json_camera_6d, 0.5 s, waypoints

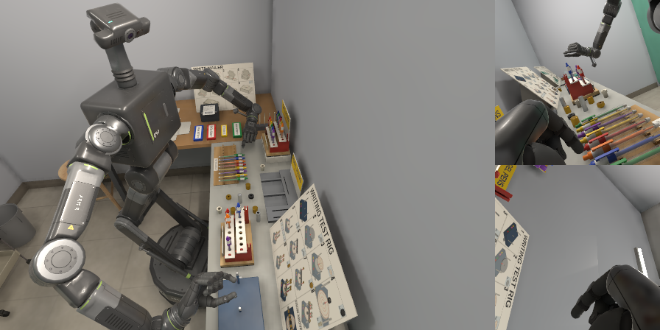R -42 323 679, 98 -12 -17, -5 -92 39, 9, tips 15 30 124, 16 64 125, 6 44 74, -10 41 66, -21 39 60. L -23 -107 1399, -26 95 16, -5 -18 98, 9, tips 15 -30 124, 15 -64 126, 7 -43 74, -10 -40 66, -22 -39 60. Base. Camera 928, -4 -74 -67
{"right": {"position": [-0.042, 0.323, 0.679], "rotation": [0.203, 0.376, 0.904, -0.046, -0.918, 0.393], "gripper": 0.009, "thumb": [0.015, 0.030, 0.124], "index": [0.016, 0.064, 0.125], "middle": [0.006, 0.044, 0.074], "ring": [-0.010, 0.041, 0.066], "little": [-0.021, 0.039, 0.060]}, "left": {"position": [-0.023, -0.107, 1.399], "rotation": [-0.964, -0.246, -0.095, -0.052, -0.177, 0.983], "gripper": 0.009, "thumb": [0.015, -0.030, 0.124], "index": [0.015, -0.064, 0.126], "middle": [0.007, -0.043, 0.074], "ring": [-0.010, -0.040, 0.066], "little": [-0.022, -0.039, 0.060]}, "base": [0.000, 0.000, 0.000]}

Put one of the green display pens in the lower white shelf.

{"right": {"position": [-0.042, 0.323, 0.680], "rotation": [0.203, 0.376, 0.904, -0.046, -0.919, 0.392], "gripper": 0.010, "thumb": [0.015, 0.030, 0.124], "index": [0.015, 0.065, 0.125], "middle": [0.006, 0.044, 0.073], "ring": [-0.010, 0.041, 0.066], "little": [-0.021, 0.039, 0.060]}, "left": {"position": [-0.032, -0.059, 1.415], "rotation": [-0.961, -0.261, -0.097, -0.050, -0.179, 0.983], "gripper": 0.009, "thumb": [0.015, -0.030, 0.124], "index": [0.015, -0.063, 0.126], "middle": [0.007, -0.043, 0.073], "ring": [-0.010, -0.040, 0.066], "little": [-0.021, -0.039, 0.060]}, "base": [0.000, 0.000, 0.000]}
